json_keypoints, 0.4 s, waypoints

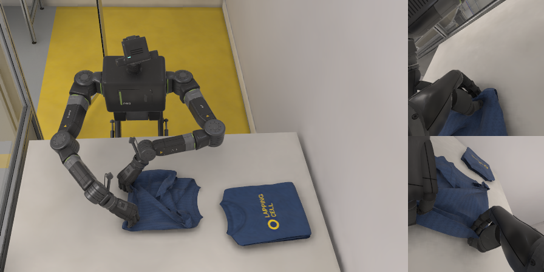R 657 -23 821, 3 9 -100, 24 97 9, 15, tips 16 26 126, 21 57 126, 4 55 125, -13 51 122, -28 51 110. L 486 -38 820, -3 6 -100, -48 87 6, 8, tips 14 -30 125, 22 -53 126, 4 -54 126, -13 -54 123, -28 -52 110. Base. Camera 1600 71 2465, -64 12 -76, 9 99 8
{"right": {"points": [653.7, -34.0, 940.6, 652.9, -40.1, 819.5, 661.3, -6.1, 822.8], "thumb": [15.7, 25.9, 125.5], "index": [21.2, 56.9, 125.9], "middle": [3.7, 55.3, 124.9], "ring": [-12.9, 51.5, 122.2], "little": [-27.5, 51.2, 109.6]}, "left": {"points": [489.0, -44.4, 939.6, 478.8, -25.1, 820.7, 492.5, -49.9, 818.9], "thumb": [14.2, -30.0, 124.8], "index": [22.0, -52.5, 126.2], "middle": [4.2, -54.3, 125.9], "ring": [-12.8, -53.5, 122.7], "little": [-28.1, -51.6, 109.8]}, "base": [0.0, 0.0, 0.000]}

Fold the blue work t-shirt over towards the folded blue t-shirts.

{"right": {"points": [655.2, -34.1, 935.5, 655.6, -33.9, 815.1, 660.5, -14.2, 816.9], "thumb": [15.1, 29.9, 124.8], "index": [21.5, 47.6, 124.6], "middle": [3.7, 47.9, 125.1], "ring": [-12.8, 47.4, 121.9], "little": [-27.6, 49.5, 109.5]}, "left": {"points": [487.9, -42.5, 934.7, 479.1, -26.8, 815.6, 488.7, -44.2, 814.3], "thumb": [16.4, -47.7, 119.7], "index": [20.6, -43.1, 122.7], "middle": [4.0, -48.0, 123.7], "ring": [-12.0, -46.6, 120.6], "little": [-27.4, -49.7, 109.2]}}
